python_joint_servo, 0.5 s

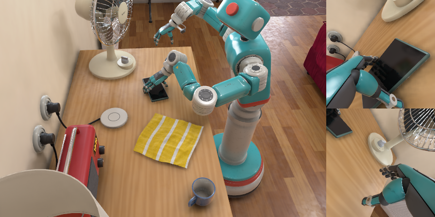R joints 124 62 -84 120 -102 83 -126, 391 -160 829, 3 0 -100, 100 8 3, 60, tips 10 -4 82, 14 66 83, 3 65 82, -8 66 80, -18 66 69. L joints 95 30 -72 105 47 -98 81, 442 60 753, 4 -5 -100, -97 -24 -3, 63, tips 10 17 76, 14 -79 78, 3 -79 77, -8 -80 75, -19 -77 61. Torso joints 112. Camera 466 927 1507, -5 -70 -71, -100 6 0
right.servo_j([2.156, 1.084, -1.462, 2.095, -1.777, 1.444, -2.200])
right.gripper.move(0.060)
right.move_thumb(0.010, -0.004, 0.082)
right.move_index(0.014, 0.066, 0.083)
right.move_middle(0.003, 0.065, 0.082)
right.move_ring(-0.008, 0.066, 0.080)
right.move_little(-0.018, 0.066, 0.069)
left.servo_j([1.663, 0.518, -1.251, 1.841, 0.822, -1.712, 1.406])
left.gripper.move(0.063)
left.move_thumb(0.010, 0.017, 0.076)
left.move_index(0.014, -0.079, 0.078)
left.move_middle(0.003, -0.079, 0.077)
left.move_ring(-0.008, -0.080, 0.075)
left.move_little(-0.019, -0.077, 0.061)
torso.move(0.112)

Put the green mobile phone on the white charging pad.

right.gripper.move(0.059)
right.move_thumb(0.010, -0.005, 0.082)
right.move_index(0.014, 0.065, 0.083)
right.move_little(-0.018, 0.067, 0.069)
left.servo_j([1.671, 0.514, -1.245, 1.834, 0.826, -1.717, 1.400])
left.move_thumb(0.010, 0.017, 0.077)
left.move_index(0.014, -0.079, 0.076)
left.move_ring(-0.008, -0.080, 0.074)
left.move_little(-0.018, -0.077, 0.061)
